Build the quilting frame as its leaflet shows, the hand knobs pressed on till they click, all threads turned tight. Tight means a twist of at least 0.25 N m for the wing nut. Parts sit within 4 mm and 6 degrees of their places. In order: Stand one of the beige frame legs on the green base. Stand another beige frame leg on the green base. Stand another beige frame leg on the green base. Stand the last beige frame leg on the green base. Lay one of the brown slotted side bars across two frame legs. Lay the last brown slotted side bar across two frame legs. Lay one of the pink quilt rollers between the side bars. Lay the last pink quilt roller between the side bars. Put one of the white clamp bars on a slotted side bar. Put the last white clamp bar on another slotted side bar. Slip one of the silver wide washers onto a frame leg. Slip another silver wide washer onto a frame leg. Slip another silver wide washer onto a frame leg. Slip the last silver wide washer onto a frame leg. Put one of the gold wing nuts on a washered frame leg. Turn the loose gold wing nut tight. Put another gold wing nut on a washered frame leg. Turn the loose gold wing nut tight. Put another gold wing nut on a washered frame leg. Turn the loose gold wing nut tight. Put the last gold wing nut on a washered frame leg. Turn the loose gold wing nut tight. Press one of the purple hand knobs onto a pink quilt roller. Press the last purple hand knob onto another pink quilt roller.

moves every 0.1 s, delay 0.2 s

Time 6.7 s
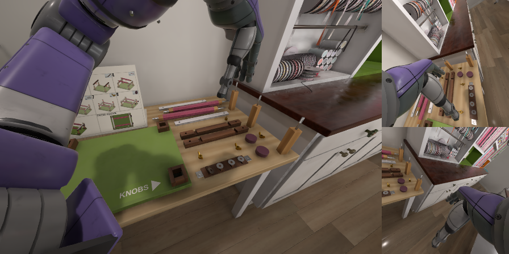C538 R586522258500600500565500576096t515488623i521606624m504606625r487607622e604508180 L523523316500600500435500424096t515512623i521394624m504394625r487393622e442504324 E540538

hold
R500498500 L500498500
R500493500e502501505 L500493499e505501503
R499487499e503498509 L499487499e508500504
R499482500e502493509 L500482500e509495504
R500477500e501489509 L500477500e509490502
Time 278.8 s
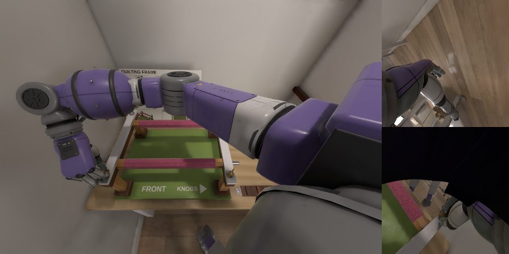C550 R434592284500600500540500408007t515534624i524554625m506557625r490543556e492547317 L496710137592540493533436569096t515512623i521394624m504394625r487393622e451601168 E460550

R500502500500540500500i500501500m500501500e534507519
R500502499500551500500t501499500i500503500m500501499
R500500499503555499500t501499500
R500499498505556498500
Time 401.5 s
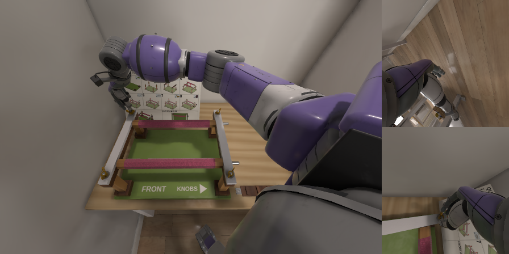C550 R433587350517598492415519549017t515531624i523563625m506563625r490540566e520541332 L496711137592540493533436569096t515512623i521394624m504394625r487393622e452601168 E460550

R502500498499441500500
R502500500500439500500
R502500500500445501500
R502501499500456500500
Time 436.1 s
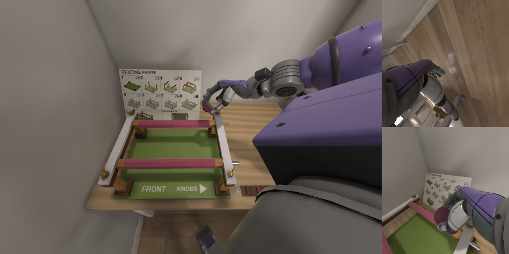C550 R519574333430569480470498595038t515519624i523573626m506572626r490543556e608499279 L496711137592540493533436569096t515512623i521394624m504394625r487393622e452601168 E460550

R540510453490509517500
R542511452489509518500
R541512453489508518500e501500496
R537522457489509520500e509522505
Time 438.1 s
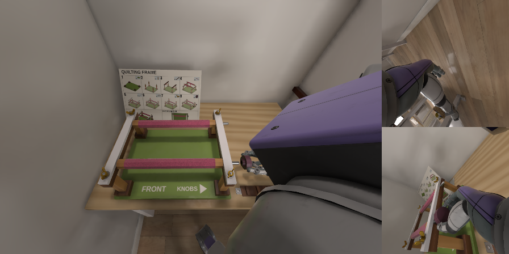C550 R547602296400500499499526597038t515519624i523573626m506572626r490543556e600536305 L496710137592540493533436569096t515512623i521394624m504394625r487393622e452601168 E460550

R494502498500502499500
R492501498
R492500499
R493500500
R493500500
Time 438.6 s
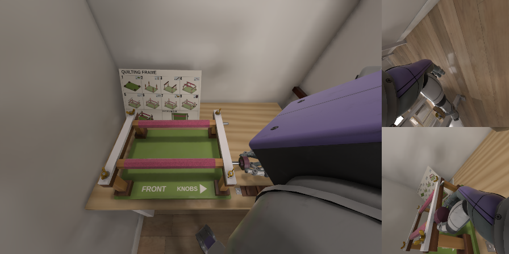C550 R545603296400501501501526597038t515519624i523573626m506572626r490543556e599537306 L496710137592540493533436569096t515512623i521394624m504394625r487393622e452601168 E460550

hold
R498500500
hold
hold
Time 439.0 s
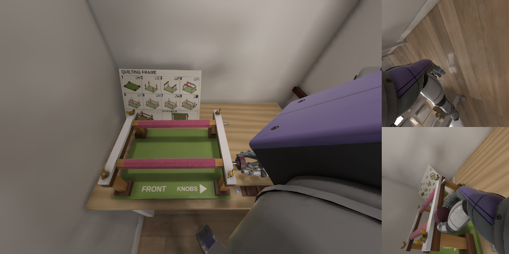C550 R543603296400501501501526597038t515519624i523573626m506572626r490543556e599538306 L496710137592540493533436569096t515512623i521394624m504394625r487393622e452601168 E460550

R496500500
R493500500
R491500500
R491500500
R491500500
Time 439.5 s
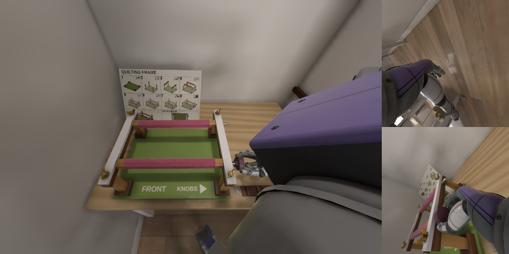C550 R541603296400501501501526597038t515519624i523573626m506572626r490543556e598538307 L496710137592540493533436569096t515512623i521394624m504394625r487393622e452601168 E460550

R490500500
R488500500
R488500500
R488499500500500500500
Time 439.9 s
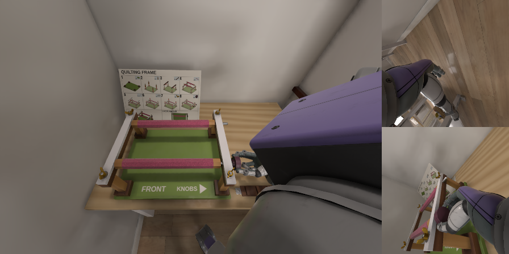C550 R538603296400501501501526597038t516519624i523573626m506572626r490543556e598539307 L496710137592540493533436569096t515512623i521394624m504394625r487393622e452601168 E460550

Rt504542484m499479491
hold
hold
R494500499
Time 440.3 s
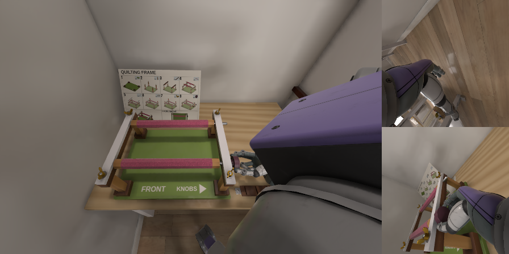C550 R537603296400501501502526597038t516519624i523573626m506571625r490543556e598539307 L495710137591540493533436569096t515512623i521394624m504394625r487393622e451601168 E460550

R498500499
R502500500
R505500500
R508500500
R509500500
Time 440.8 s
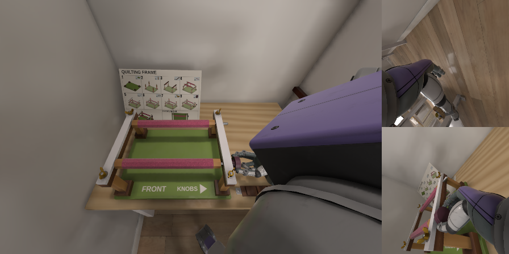C550 R539603295400501501501526597038t516519624i523573626m505571625r490543556e598539307 L496710137592540493533436569096t515512623i521394624m504394625r487393622e452601168 E460550

R506500500
hold
R503500500
hold
hold
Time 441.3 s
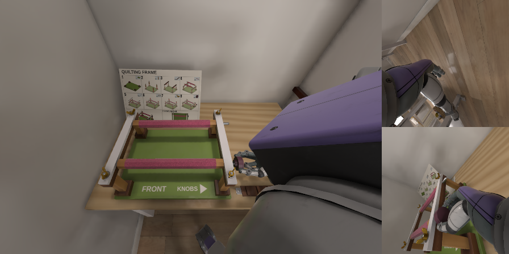C550 R541603295400501501501526597038t516519624i523573626m505571625r490543556e599538307 L496710137592539493533436569096t515512623i521394624m504394625r487393622e452601168 E460550

R501501500
R499501500
R497500500
R496500500
R496500500
hold
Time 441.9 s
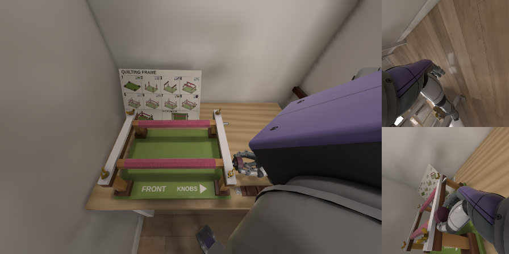C550 R540603295400501501501526597038t516519624i523573626m505571625r490543556e598539307 L496710137592540493533436569096t515512623i521394624m504394625r487393622e452601168 E460550

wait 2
R500500500t501522495i499489498m500489497
R501500500t500499500i500499500m500499500
Ri500501500m500501500
R502500500t500499500i500502500m500501500
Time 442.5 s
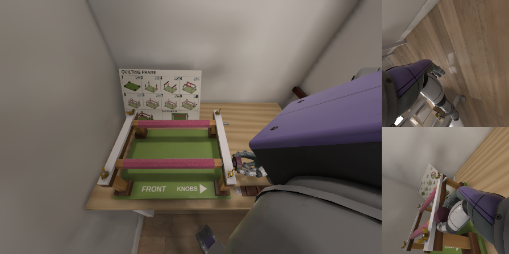C550 R539603295400501501501526597040t516518625i523574626m505572626r490543556e598539307 L496710137592540493533436569096t515512623i521394624m504394625r487393622e452601168 E460550

Rt500499500i500502500m500502500
R504500500500500499500t500499500i500502500m500502500
R514501501501499497500t500493499i500507499m500508499r500499504
R527503502503498494500t500490500i500512500m500513500r500499505
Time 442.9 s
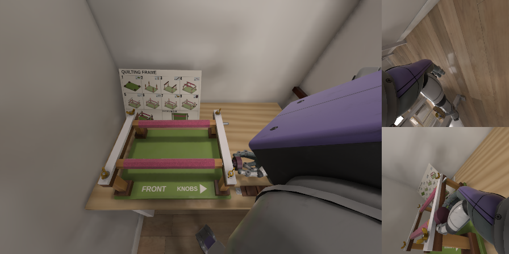C550 R540603295400501501501526597045t516515625i523576626m505574626r490543556e598538307 L496710137592540493533436569096t515512623i521394624m504394625r487393622e452601168 E460550

R540507503507494484500t500490500i500512500m501513500r500499505e508475493 Le500500500
R548510505510489475500i500506500r500499505e506466494
R554512507512486468500r500499505
R554512508513486467500t499500500r500499504
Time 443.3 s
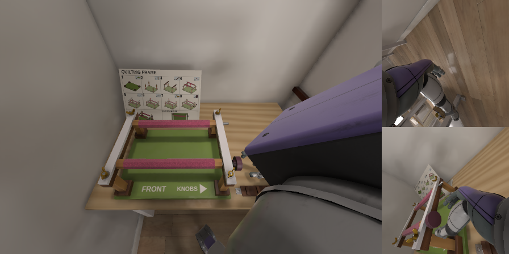C550 R551605296401515496500520598068t516505624i523589626m506588626r490542561e601533304 L496710137592540493533436569096t515512623i521394624m504394625r487393622e452601168 E460550

R551512506514486468500
R550513505513486468500
R551513505513487468500
R550514505513487468500
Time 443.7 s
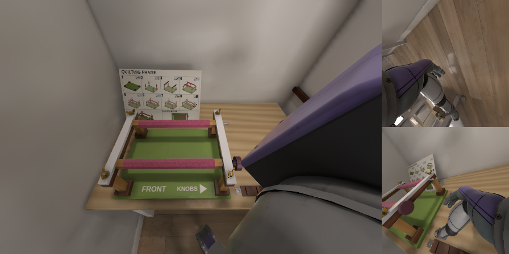C550 R575612298422560485484504599070t515504624i523589625m506589625r490540566e602519302 L496710137592540493533436569096t515512623i521394624m504394625r487393622e452601168 E460550

R549514505513487468500
R548514504513487469500
R548515504512487469500
R543514503511488472500
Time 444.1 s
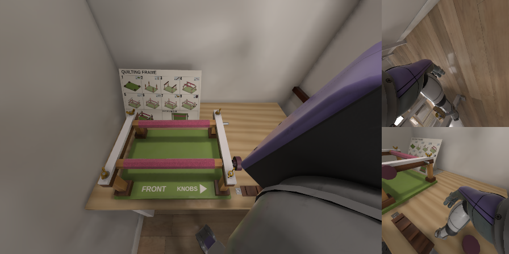C550 R600620301464593489464497593070t515504624i523589625m506589625r490540566e601513301 L496710137592540493533436569096t515512623i521394624m504394625r487393622e452601168 E460550

R533511502509491478500
R523508501507494484500
R512504501503497491500
hold
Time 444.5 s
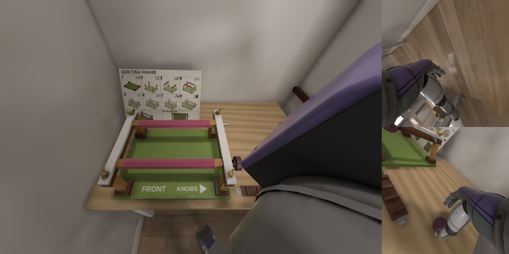C550 R614625302495600498452499587070t515504624i523589625m506589625r490540566e602514301 L496710137592540493533436569096t515512623i521394624m504394625r487393622e452601168 E460550

R500500500
hold
hold
R500500500
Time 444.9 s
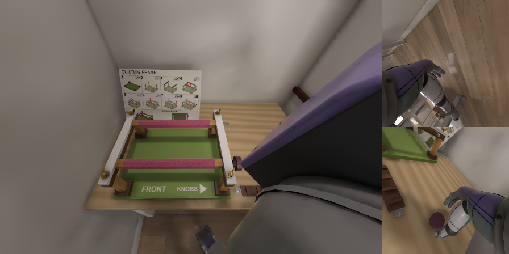C550 R617625302500600500450500587070t515504624i523589625m506589625r490540566e602514301 L496710137592540493533436569096t515512623i521394624m504394625r487393622e452601168 E460550

Re502499497
Re504497493
Re506495489
Re507494487
Re508493484
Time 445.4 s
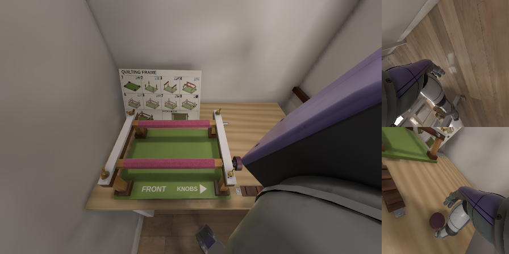C550 R616625302500600500450500587070t515504624i523589625m506589625r490540566e603513299 L496710137592540493533436569096t515512623i521394624m504394625r487393622e452601168 E460550

Re508494484
Re507495485
hold
hold
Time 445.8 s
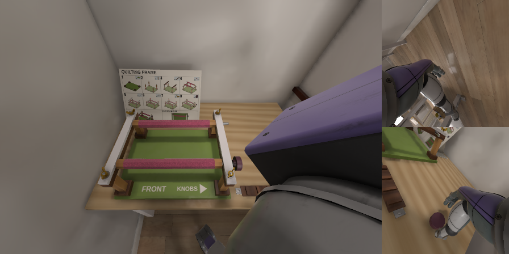C550 R616626302500600500450500587070t515504624i523589625m506589625r490540566e605511294 L496711138592540493533436569096t515512623i521394624m504394625r487393622e452601168 E460550

hold
R500508501500499500500t500503500i500498500m500497500
R500517501t500505500i500495500m500495500e497522515
R500522501m500495500e494529521
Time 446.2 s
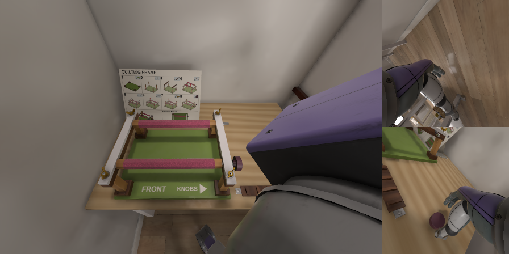C550 R617627302500600500450500586069t515505624i523589625m506589625r490540566e606511292 L496711138592540493533436569096t515512623i521394624m504394625r487393622e452601168 E460550

R501521500t500504500i500495500m500495500e493529520
R501516500501500500500t500504500i500495500m500495500e495523513
R500510500t500504500i500495500m500495500e496515508
R499506500t500504500i500495500m500495500
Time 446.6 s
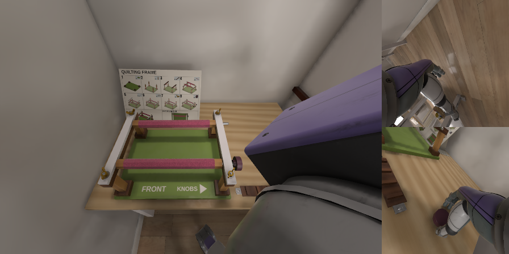C550 R617634303499600500449500586058t515510624i523583625m506583626r490540566e604520299 L496711137592540493533436569096t515512623i521394624m504394625r487393622e452601168 E460550

R500502500t500504500i500495500m500495500
Rt500504500i500495500m500494500
Rt500504500i500495500m500495500
Rt500504500i500495500m500494500
